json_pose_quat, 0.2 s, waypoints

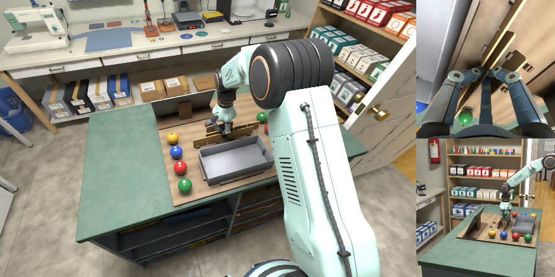R 566 -42 920, -1 0 -100, 100 2 -1, 0, tips 0 -10 147, 6 4 146, -6 4 146. Base. Camera 46 187 1536, 62 -19 -76, -30 -95 0
{"arm": {"position": [0.566, -0.042, 0.920], "rotation": [0.003, -0.700, -0.714, 0.003], "gripper": 0.000, "thumb": [0.000, -0.010, 0.147], "index": [0.006, 0.004, 0.146], "middle": [-0.006, 0.004, 0.146]}, "base": [0.000, 0.000, 0.000]}

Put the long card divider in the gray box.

{"arm": {"position": [0.565, -0.042, 0.950], "rotation": [0.003, -0.702, -0.712, 0.003], "thumb": [0.000, 0.002, 0.141], "index": [-0.006, -0.003, 0.138], "middle": [0.006, -0.004, 0.137]}}
